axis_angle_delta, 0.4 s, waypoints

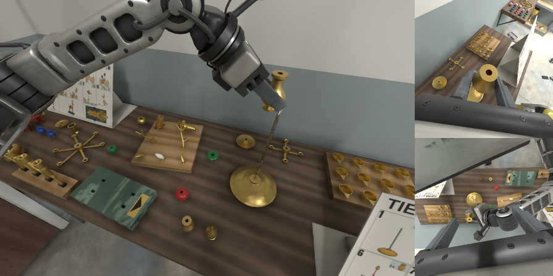R 313 23 594, 0 0 -100, 0 100 0, 110. L 411 -70 366, 14 -74 -66, -98 -18 0, 43. Base. Head 8 45. Camera 121 11 533, 70 10 -71, 14 -99 0

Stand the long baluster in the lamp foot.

right position: 0.0 0.0 -0.1
left position: 2.4 -2.7 -2.0; rotation: -0.36 -0.22 -0.91 1.4; gripper: 3.3
base: 0.0 0.0 0.0
head: 0.5 0.0
